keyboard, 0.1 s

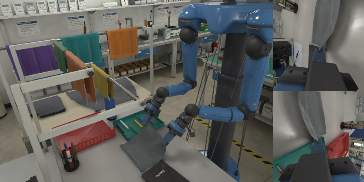R 14 728 1000, -53 71 -46, -61 -70 -37, 2. L 115 729 828, -66 70 -25, 61 70 36, 2. Base. Camera 834, -2 45 89, 100 5 0

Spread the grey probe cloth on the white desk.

R> d6 f6 w3 L> d6 f6 w3 x1
